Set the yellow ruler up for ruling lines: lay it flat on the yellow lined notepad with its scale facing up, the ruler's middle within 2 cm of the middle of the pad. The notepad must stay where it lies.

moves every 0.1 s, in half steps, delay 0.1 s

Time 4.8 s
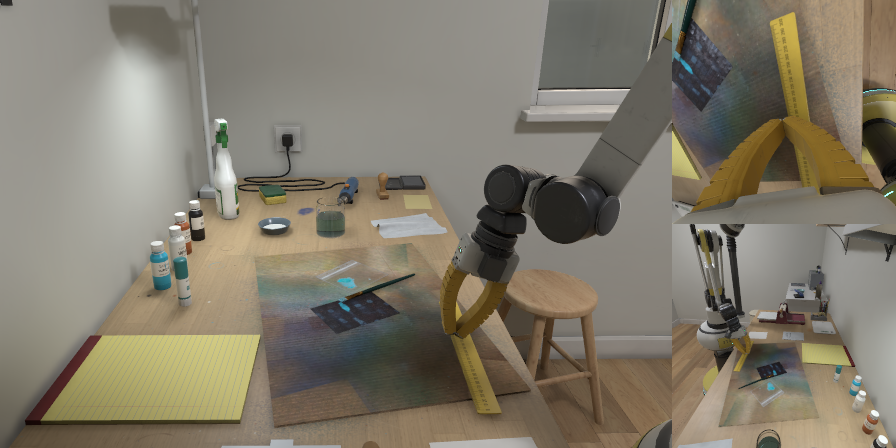C522 R545624441470595500595530499000e598482393

R497510500
R497510500
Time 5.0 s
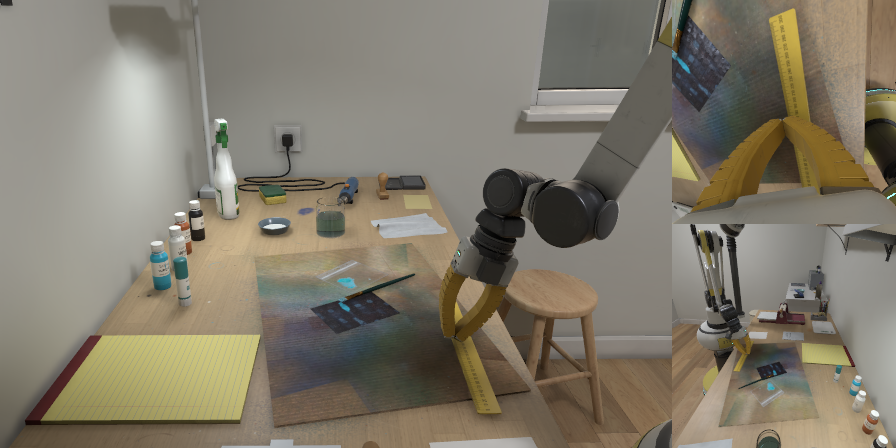C522 R545625441470595500595530499000e597483394

R499512498
R500512500
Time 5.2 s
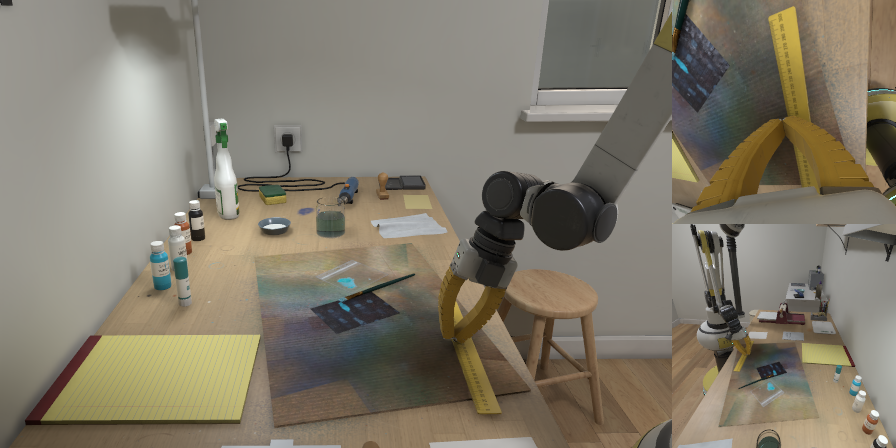C522 R544626441470595500595530499000e596483395

R500510500
R500510500
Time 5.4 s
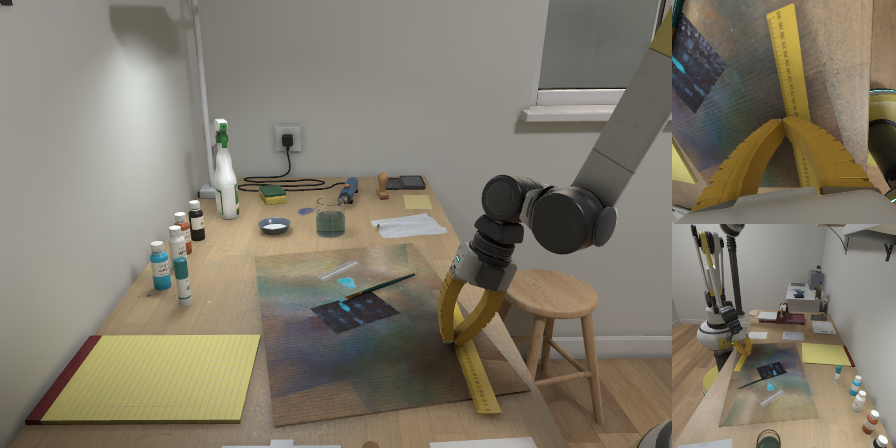C522 R544628441470595500595530499000e595484396

R500500500
hold
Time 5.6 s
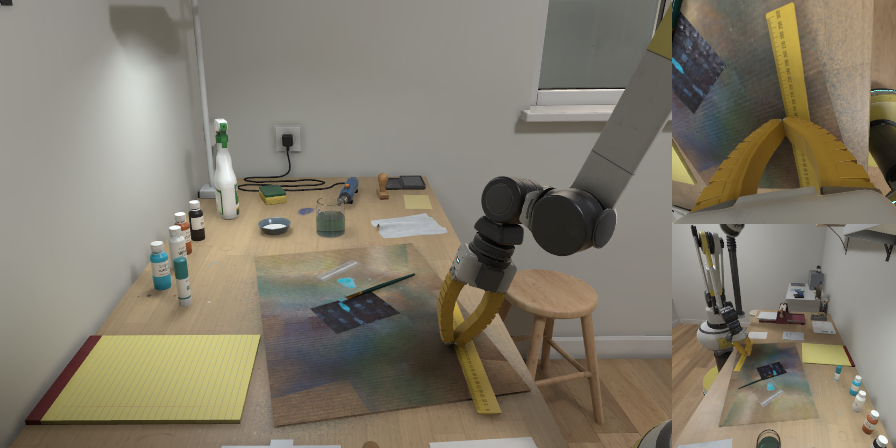C522 R544628441470595500595530499000e595484397

hold
hold
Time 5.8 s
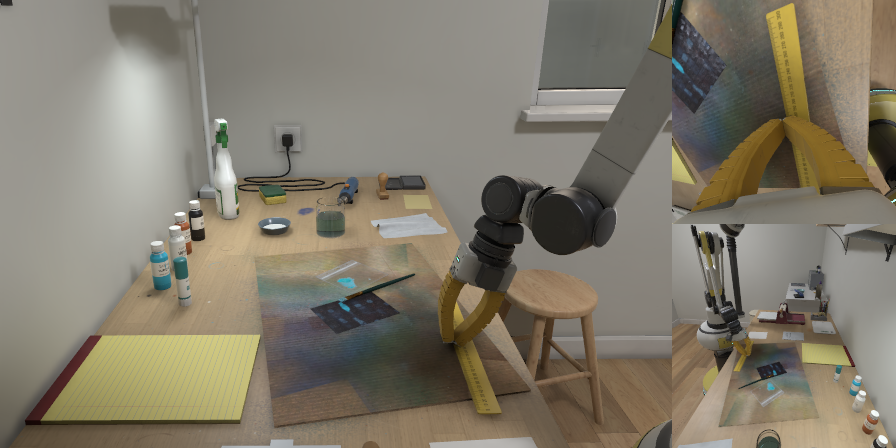C522 R544628441470595500595530499000e595484397

hold
hold
R499504506
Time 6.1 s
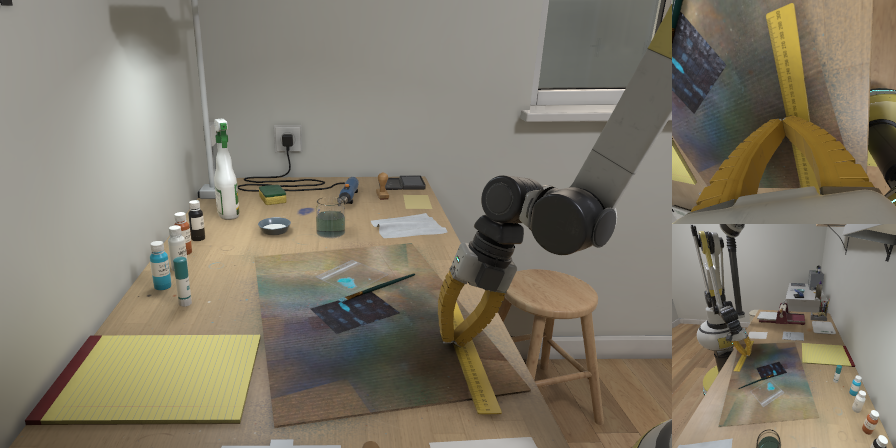C522 R544628441470595500595530499000e595484397

R500506516
R501506533
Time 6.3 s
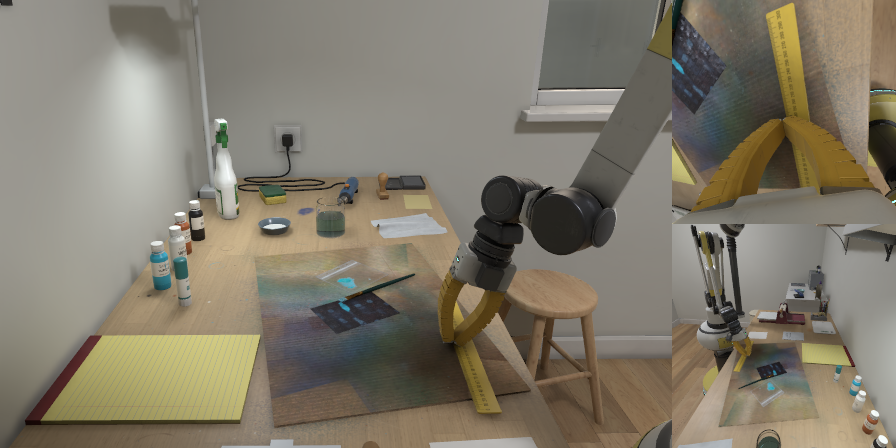C522 R544628441470595500595530499000e595484397

R500504551
R500504567
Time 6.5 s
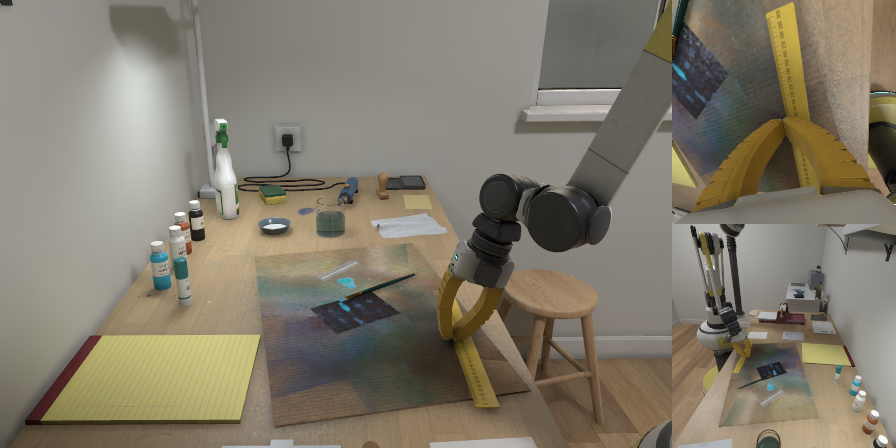C522 R545628445470595500595530499000e595485398

R499506575
R500504582
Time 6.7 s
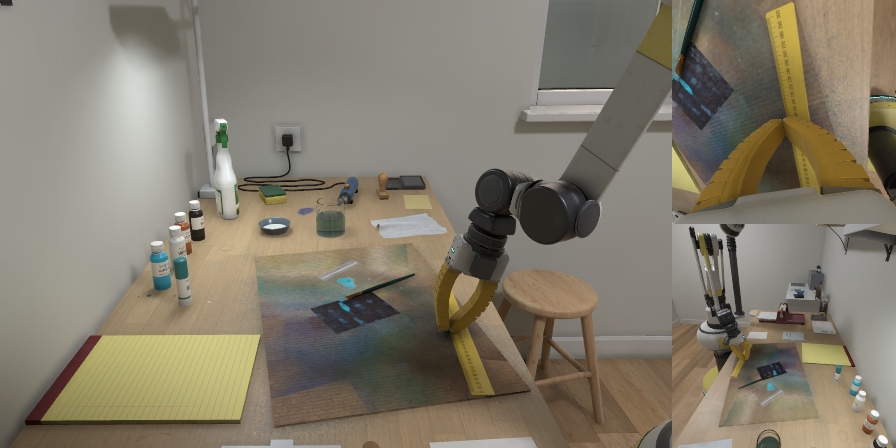C522 R544628452470595499595530499000e595486401

R501504584
R500506580
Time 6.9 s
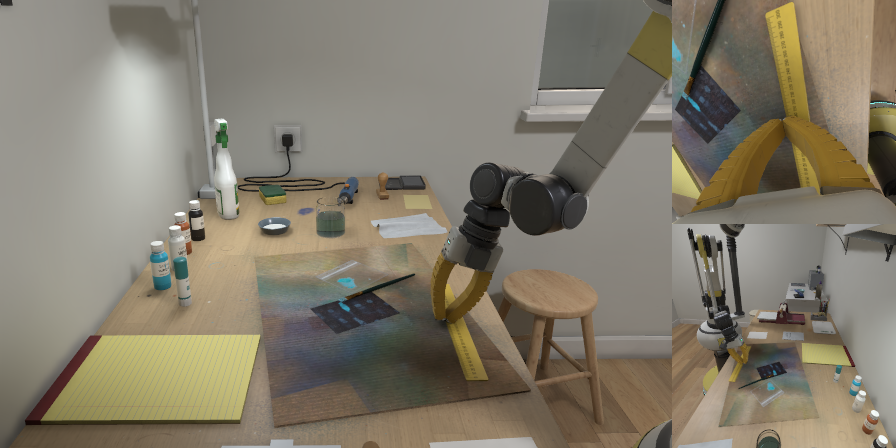C522 R544628461470595499595530499000e595488405

R500506582
R500506582
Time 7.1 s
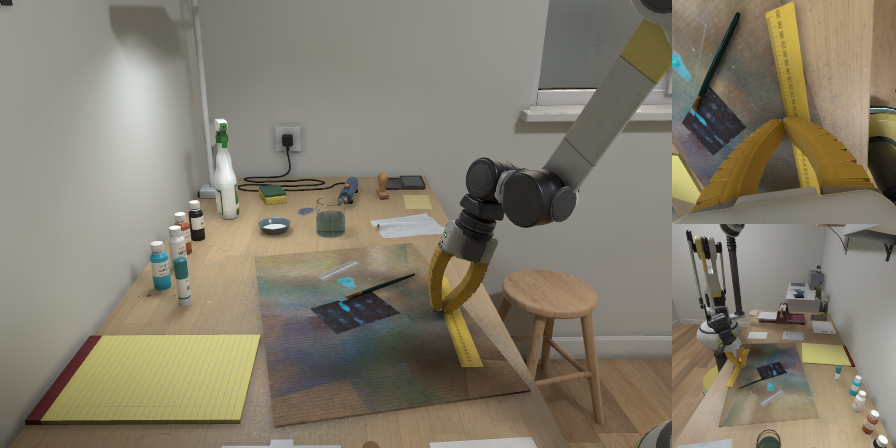C522 R544628469470595499595530499000e595490409

R501504581
R508504581503504500500
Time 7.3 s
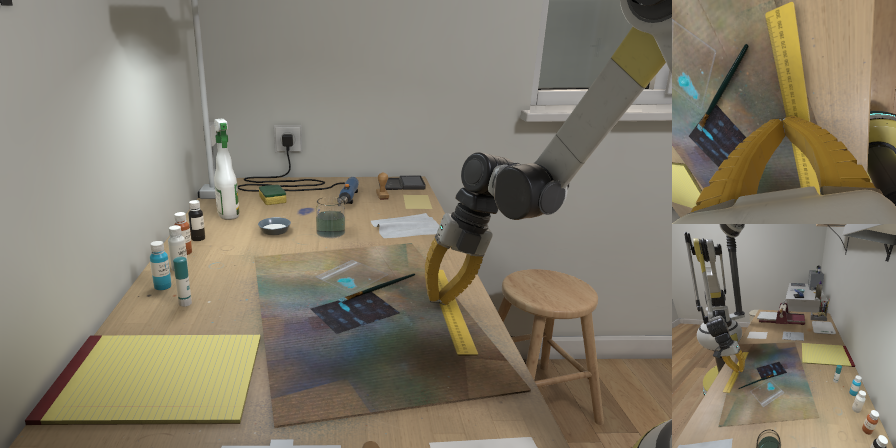C522 R544628477470596499596530499000e595493412

R516506574503510500500
R531506552503522500500
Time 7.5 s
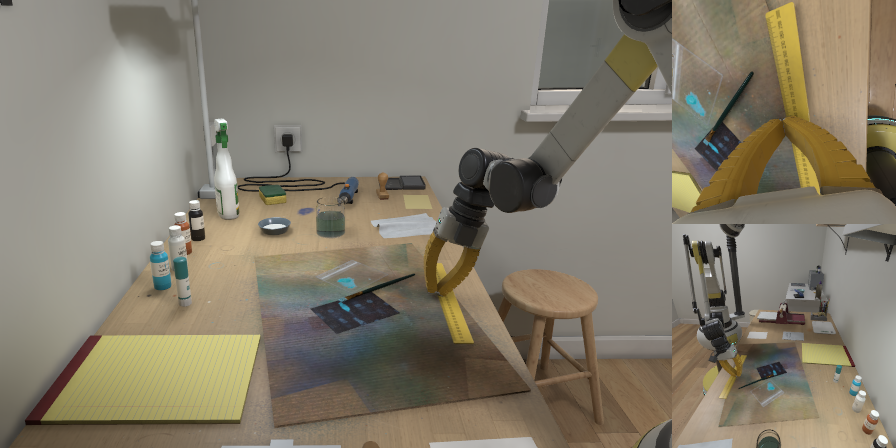C522 R546628485470596500596530498000e595495416

R546506525502532499500
R555506505502536499500
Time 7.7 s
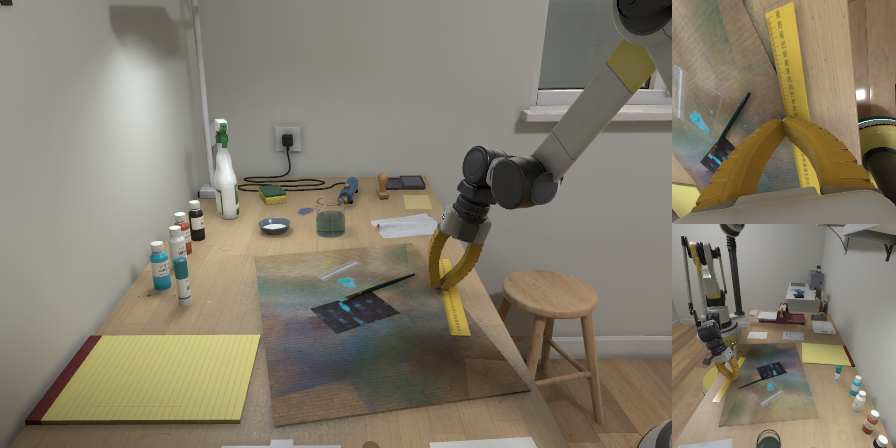C522 R549628490471596503595530489000e596496418

R556508499501536502500
R549506494501532502500
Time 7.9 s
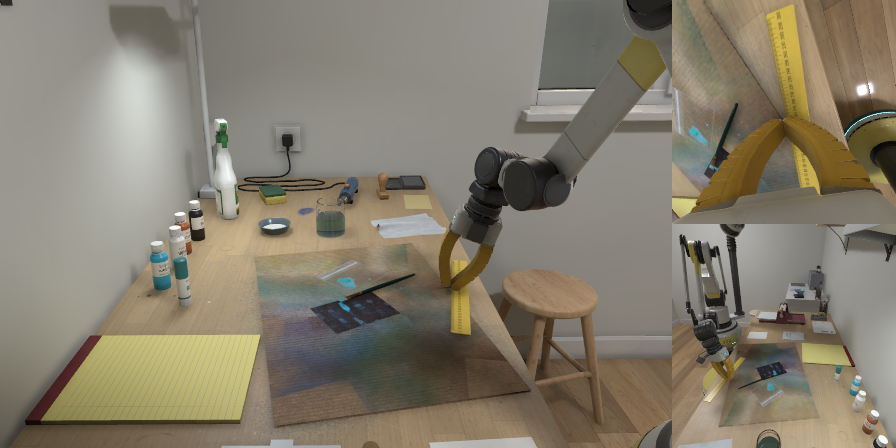C522 R555628490471596507593530477000e598495417

R544506491500528500500
R531506491500520497500
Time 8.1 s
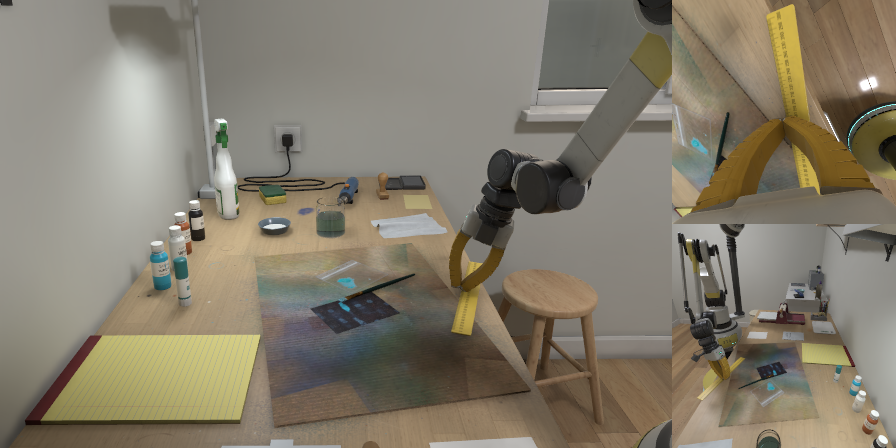C522 R560628489471595510589530467000e601493416

R521506494500514497500
R513504497500508500500
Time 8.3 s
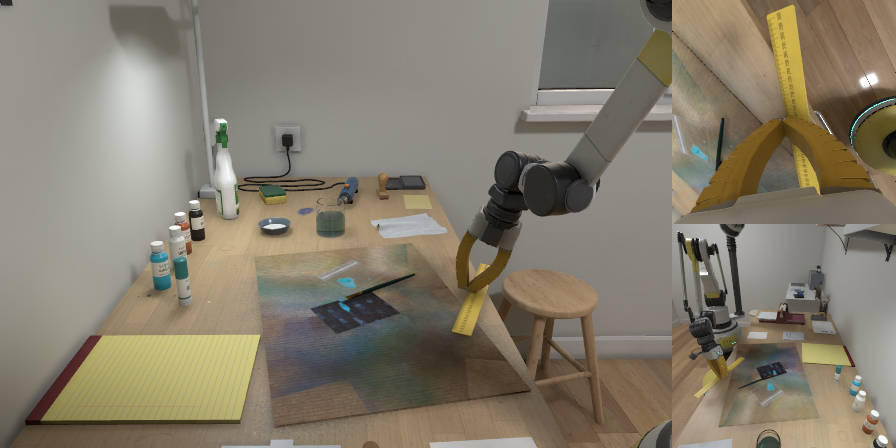C522 R562628488473596512587530461000e602492415

hold
hold
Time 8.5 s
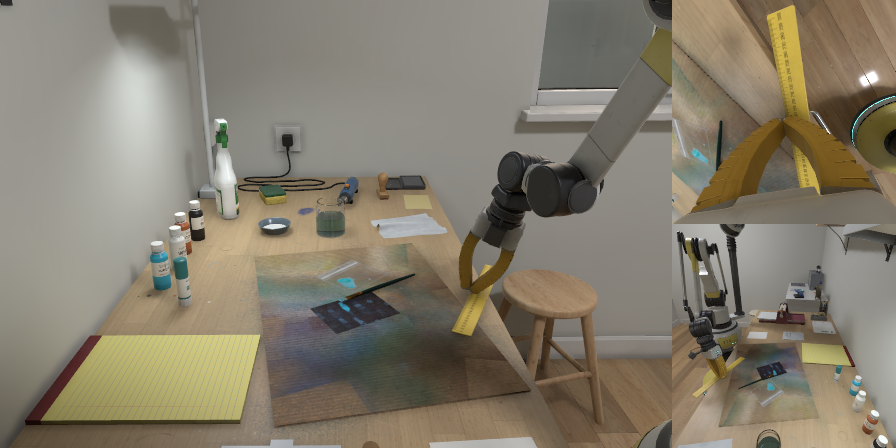C522 R563628488473595513586530459000e602492415

hold
R506488508505500506540
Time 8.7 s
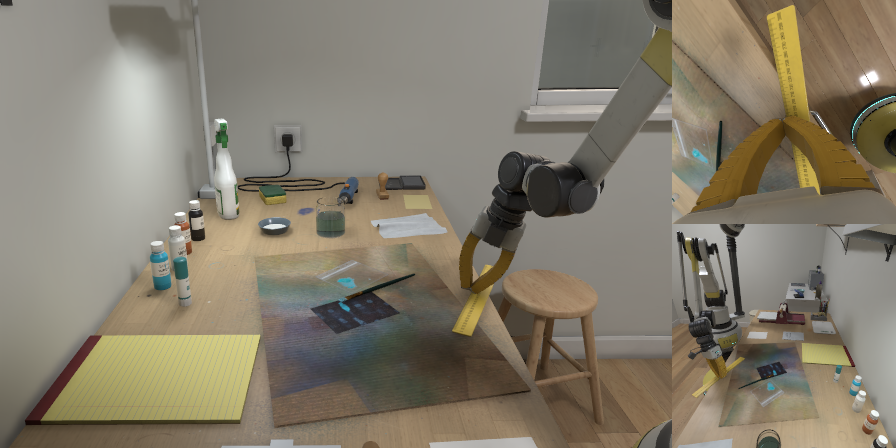C522 R563628488473595513586530459000e602492415

R514474514508500514540
R525474518509500518540
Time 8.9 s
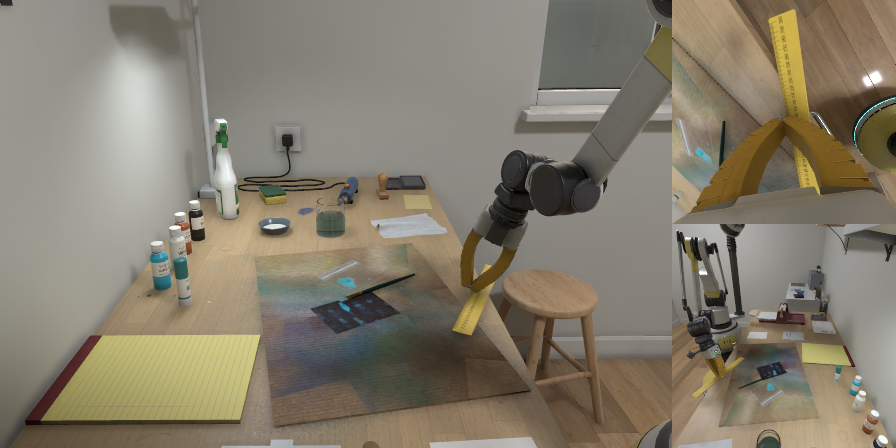C522 R564627489470594515585533460000e603491414

R532482523509500521540
R534488526508500519540
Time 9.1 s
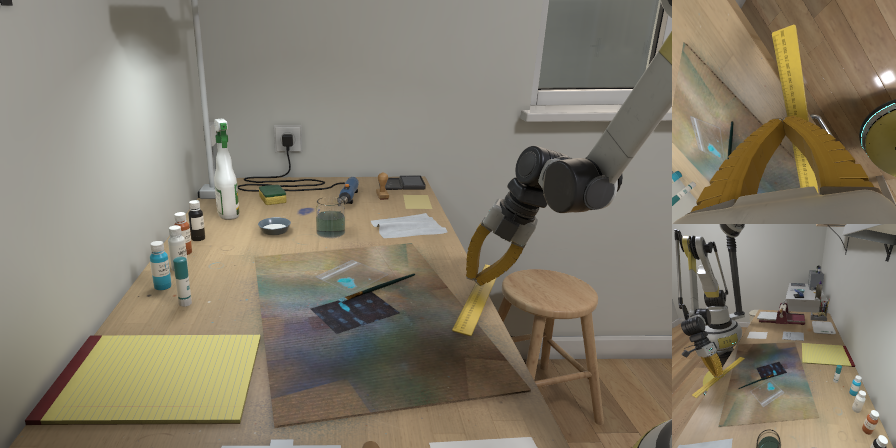C522 R567624491463591518583541461000e606490413

R533490525509500518540
R530496525509500518540
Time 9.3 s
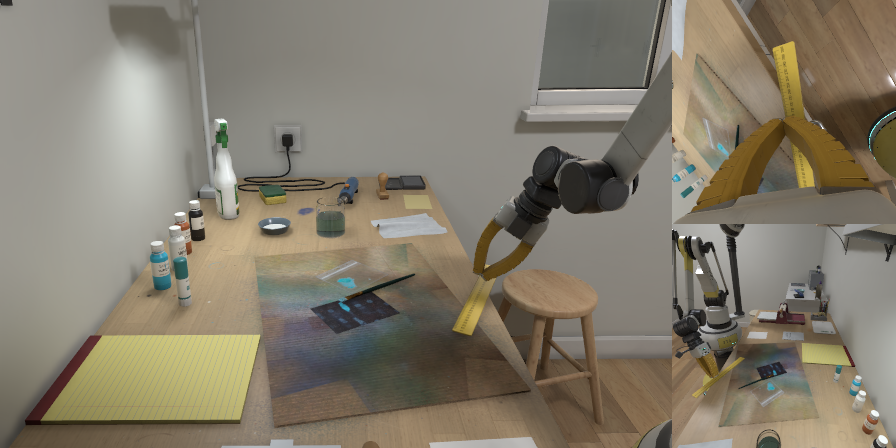C522 R571623494457588520580547462000e609490414

R530504527509500518539
R527508530509500518500
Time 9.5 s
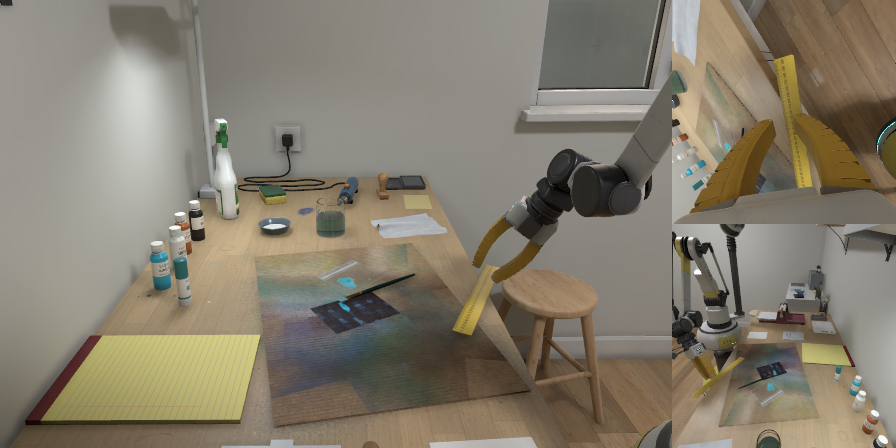C522 R574623497451584523576554464042e612491416

R524510527509500518500
R515520516510500522500
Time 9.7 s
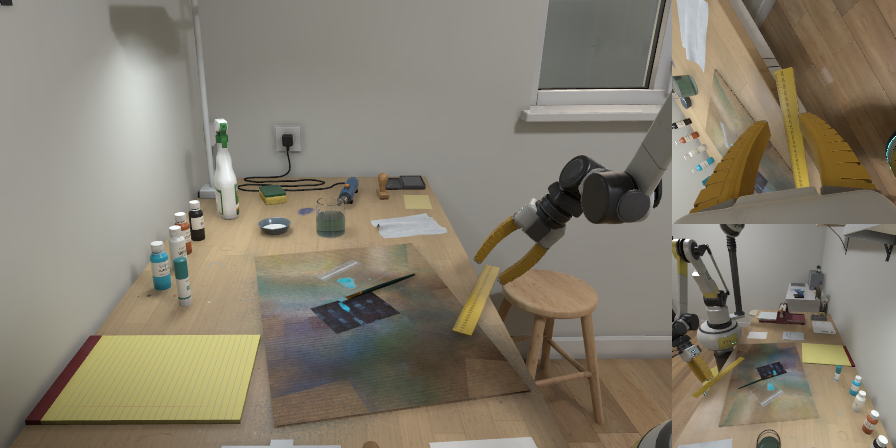C522 R577623500445580526572560466045e615493419

R503532507512500524500
R492532506508500517500
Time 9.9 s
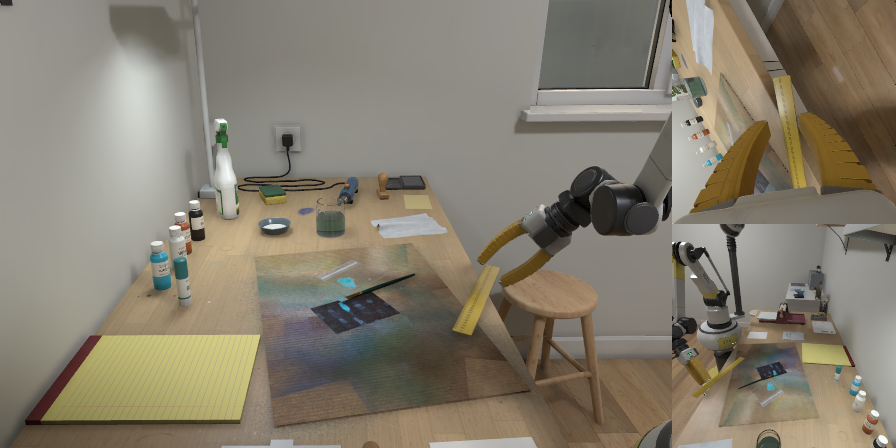C522 R578626501439573529567568469045e618497423

R482522509
R475512510
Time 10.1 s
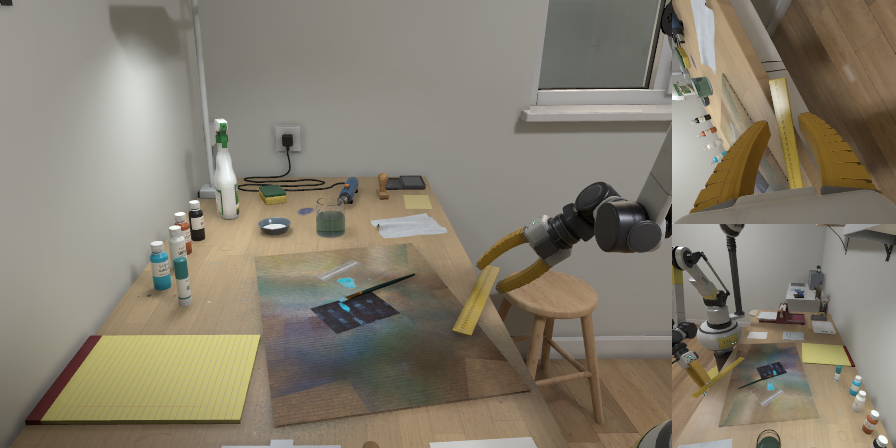C522 R577629502435569531563572471045e619501429

R473504511
R482496509
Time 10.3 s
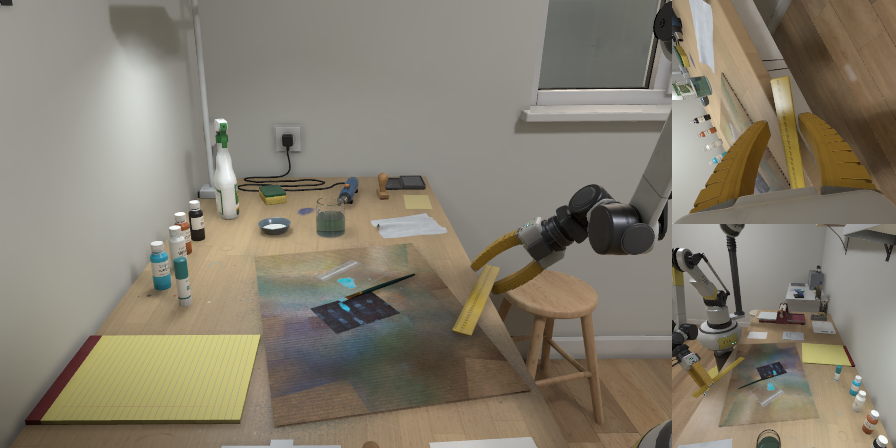C522 R574630503435570531563572471045e618503430

R491490505500500500460
R500482500500500500460
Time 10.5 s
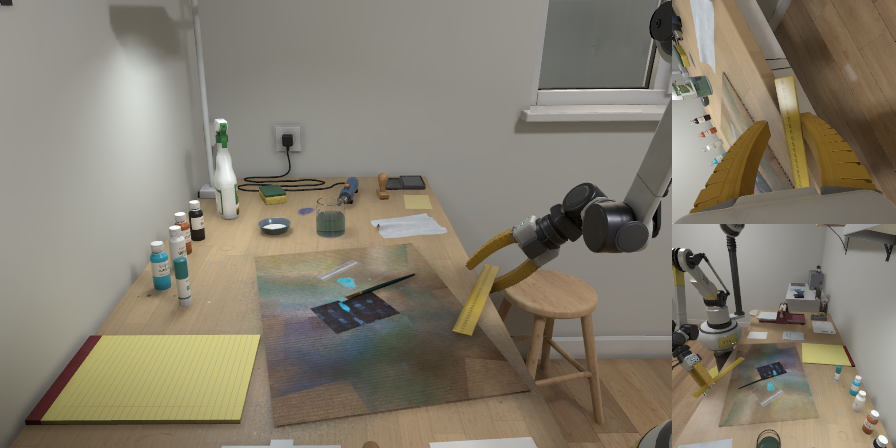C522 R572630504435570531563572471045e617503430

R505480496500500500460
R505486496
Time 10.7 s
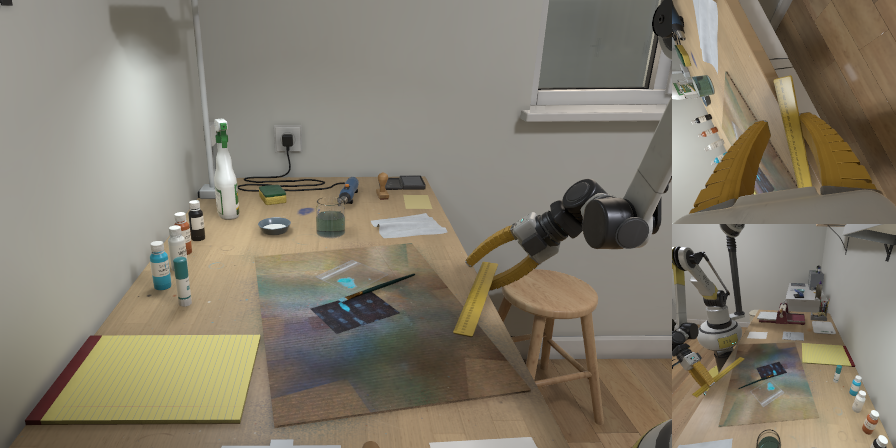C522 R572627504435570531563572471045e616502429

R503494500500502500460
R500488503500502500478
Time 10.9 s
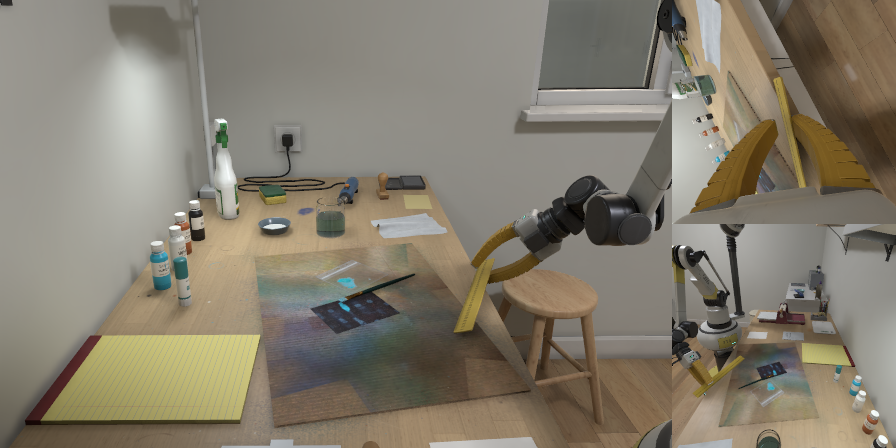C522 R573626504435570531563572470008e617500427

R496476501500500500500
R490462503
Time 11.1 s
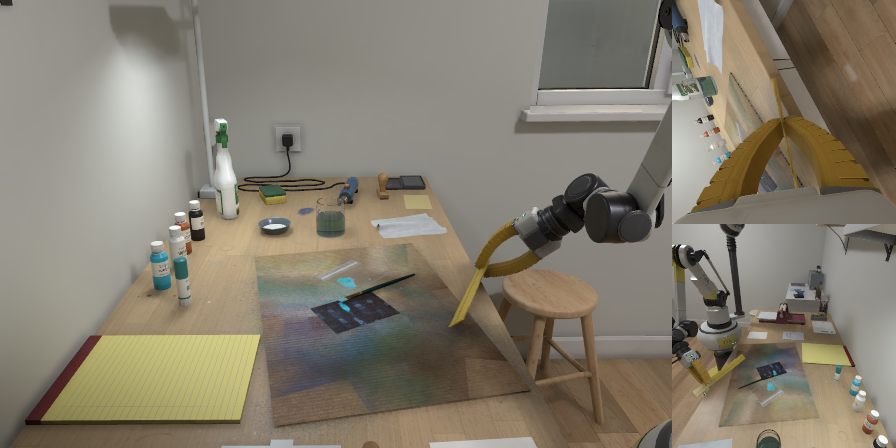C522 R573625504436570531563571470001e617500427

R481454508
R475456510
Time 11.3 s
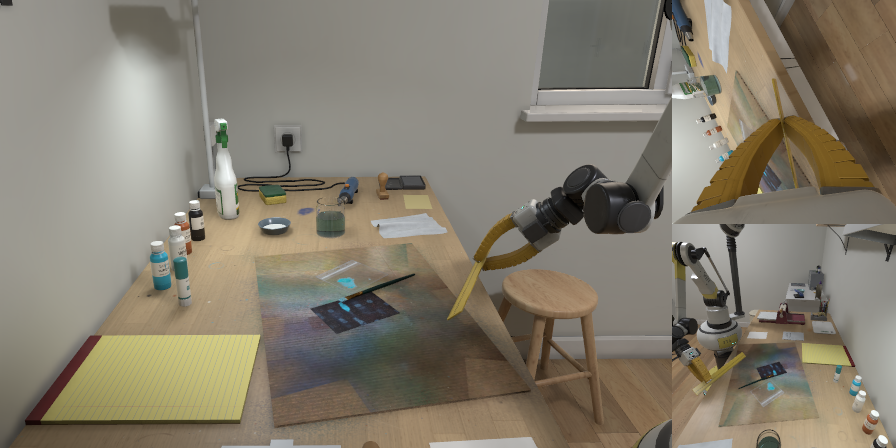C522 R571620504436570531564571470000e616497424

R473464511
R483478508
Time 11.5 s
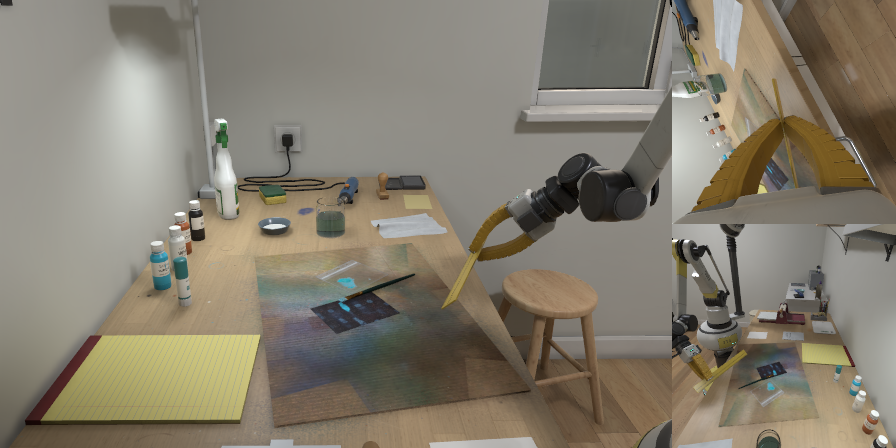C522 R569616506436570531564571470000e615494420

hold
hold
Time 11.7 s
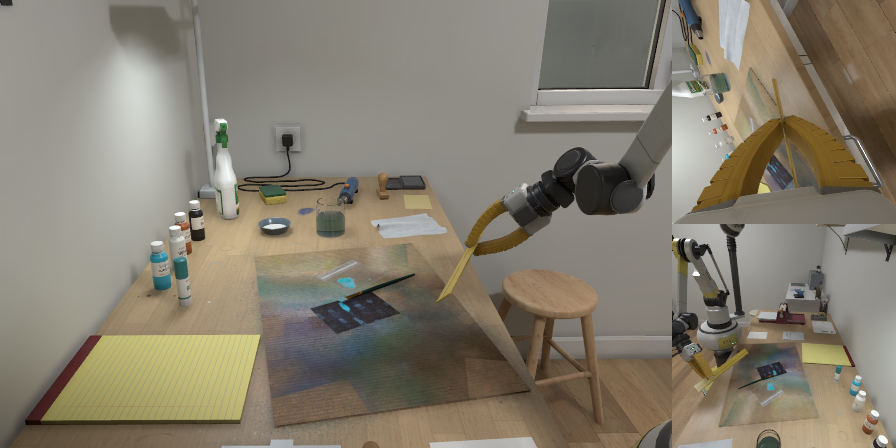C522 R567614506436570531564571470000e614493419

hold
R484492493
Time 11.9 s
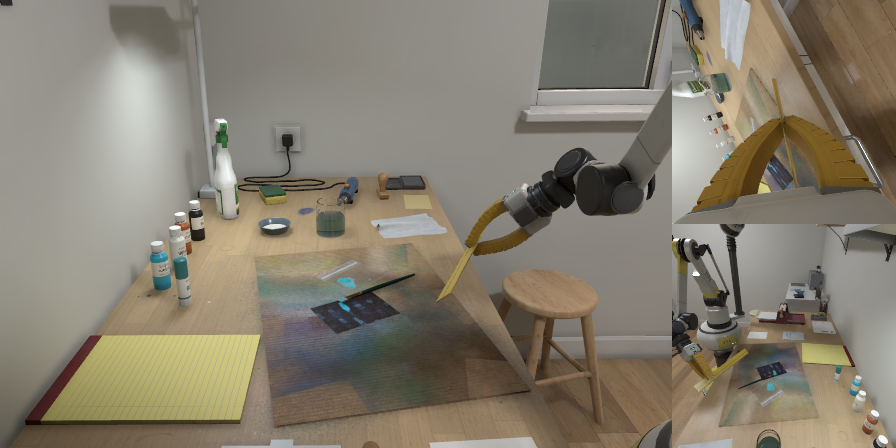C522 R567614506436570531563571470000e615493419

R465482485
R442478475500498500500
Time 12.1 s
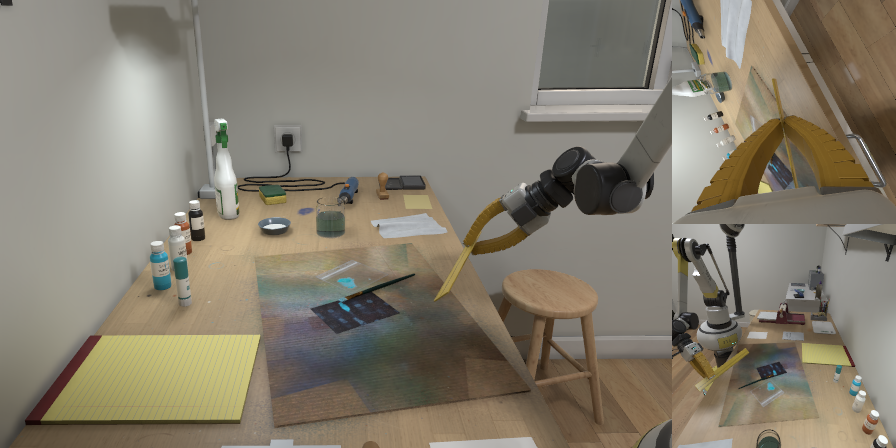C522 R565613505436570531563571470000e614493418

R428480468500496500500
R413484462500494500500
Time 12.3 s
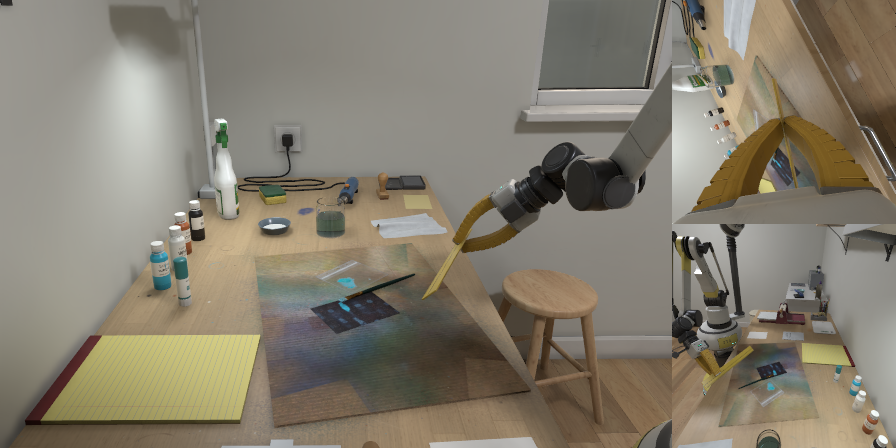C522 R558610502436570530564571471000e612491415

R405486458500490500500
R398490456500488500500
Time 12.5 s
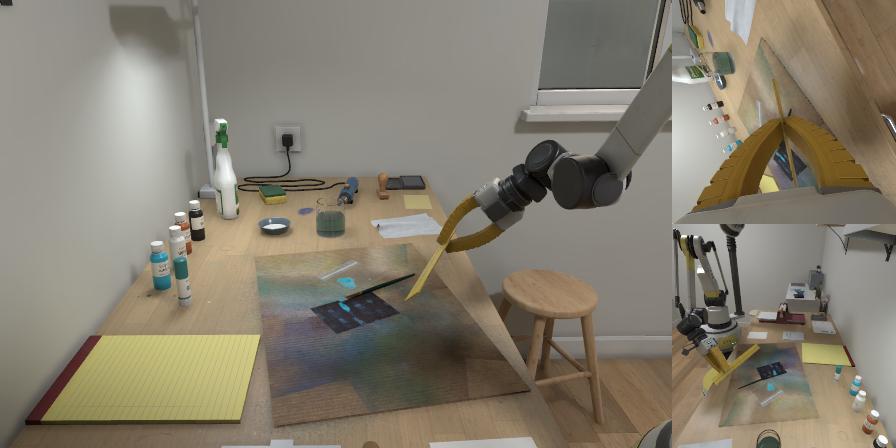C522 R549609498435571529565571472000e608489412

R397492455498488501500
R398494453498488501500
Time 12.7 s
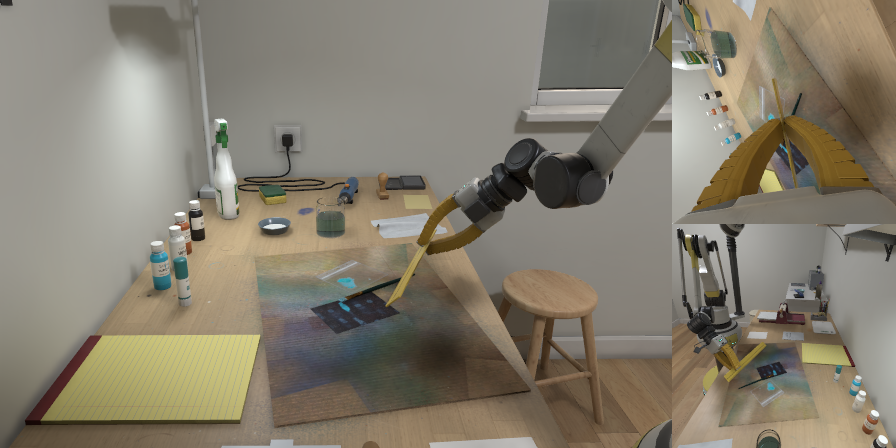C522 R538608494435571526566570475000e604489410

R400496455500488500500
R398498456500488500500
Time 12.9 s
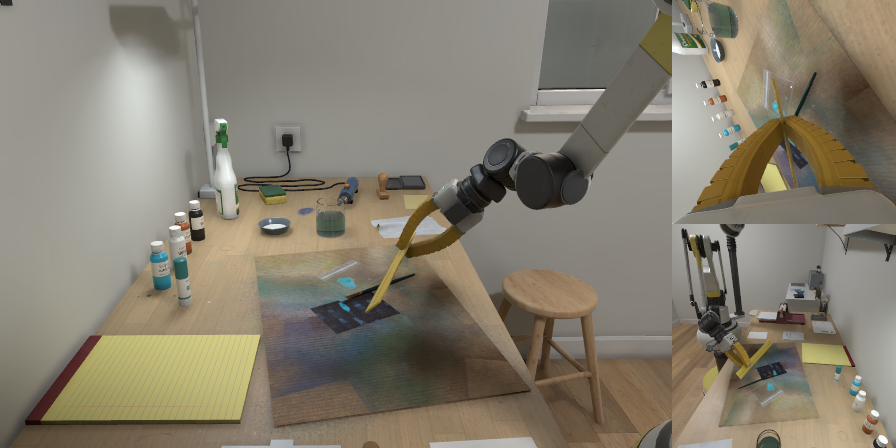C522 R527607489434571523568570478000e600489408

R401500456498490501500
R401500456498490501500
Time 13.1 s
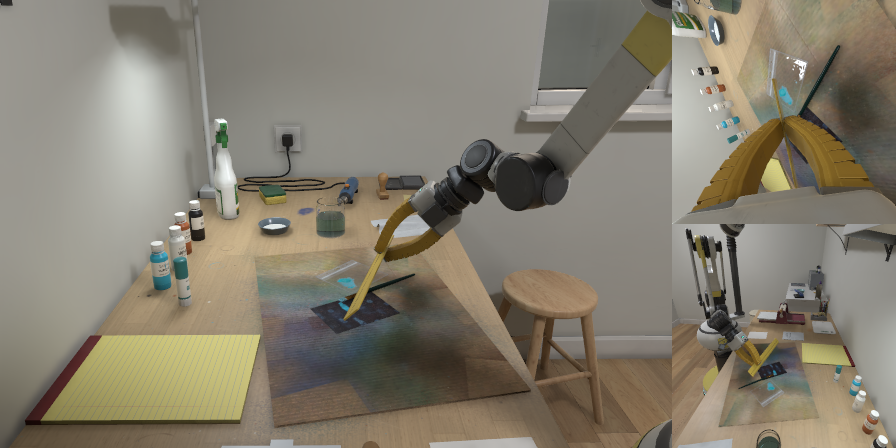C522 R516607484433572520569570480000e596489407

R401500456500488500500
R400500455500488500500
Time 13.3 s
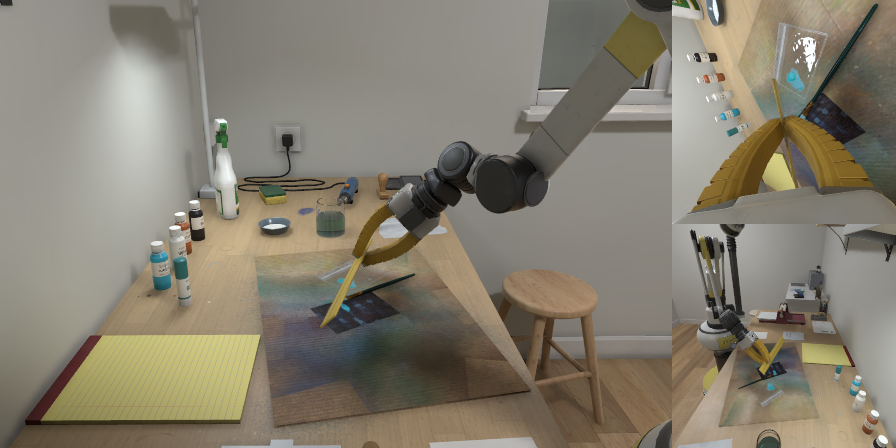C522 R505607479433572518570570483000e592490406

R398502456498488501500
R398502456498488501500
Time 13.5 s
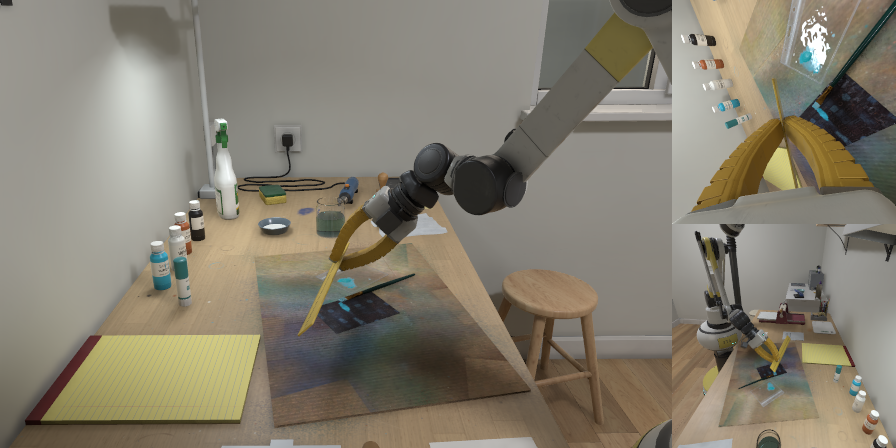C522 R494607474432572515571569486000e587491405

R398504456500488500500
R398504453500488500500
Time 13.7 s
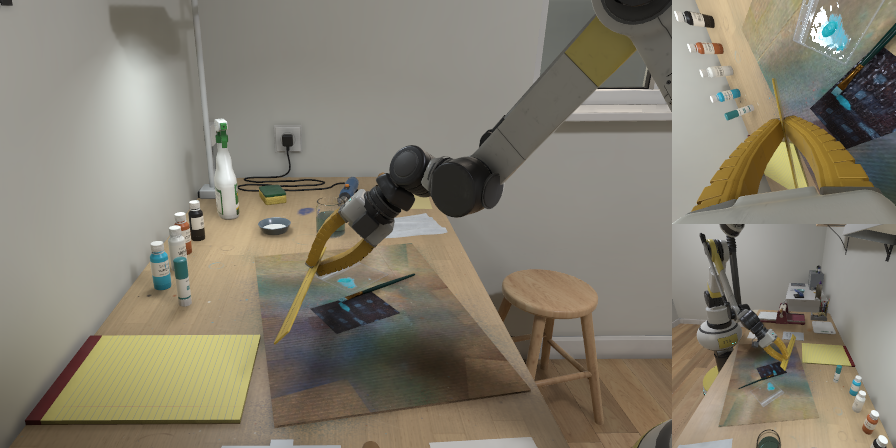C522 R483608470432572511571569489000e582493404

R401504456500488500500
R399506458498488501500
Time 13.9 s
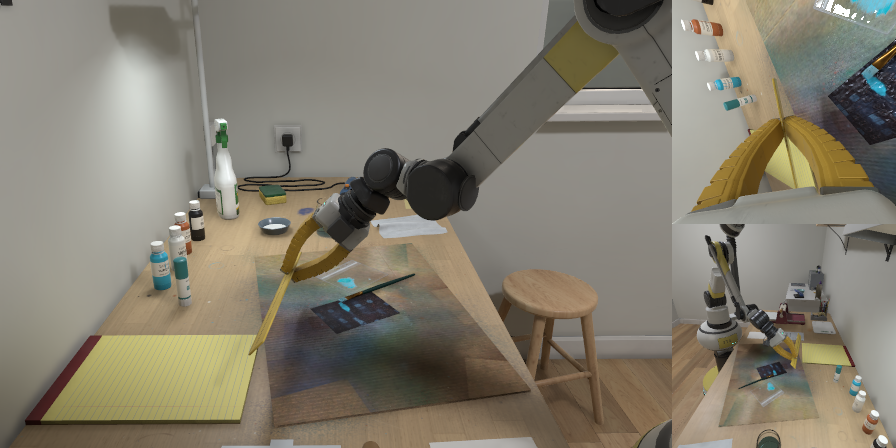C522 R473608465432573509572569492000e577495404

R398508456498490501500
R398510456500490500500
